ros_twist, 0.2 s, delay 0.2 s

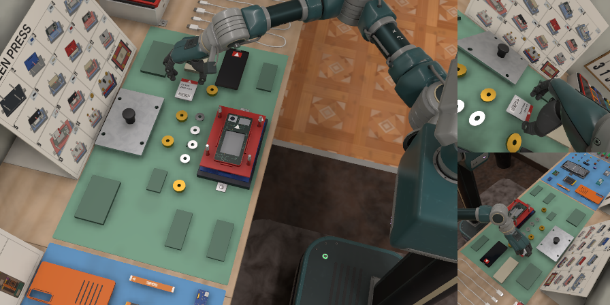R 637 -244 46, 1 0 -100, 100 0 1, 58, tips 15 10 124, 24 83 126, 6 83 125, -10 40 65, -21 39 59. Base. Camera 351 498 1051, 11 -48 -87, -97 -26 2

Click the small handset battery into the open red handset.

twist: {linear: {x: 0.000, y: -0.001, z: -0.024}, angular: {x: 0.00, y: 0.00, z: 0.00}}
gripper: {position: 0.058}
thumb: {thumb_x: 0.000, thumb_y: 0.000, thumb_z: 0.000}
index: {index_x: 0.000, index_y: 0.000, index_z: 0.000}
middle: {middle_x: 0.000, middle_y: 0.000, middle_z: 0.000}
ring: {ring_x: 0.000, ring_y: 0.000, ring_z: 0.000}
little: {little_x: 0.000, little_y: 0.000, little_z: 0.000}
cmd_vel: {linear: {x: 0.000, y: 0.000}, angular: {z: 0.00}}
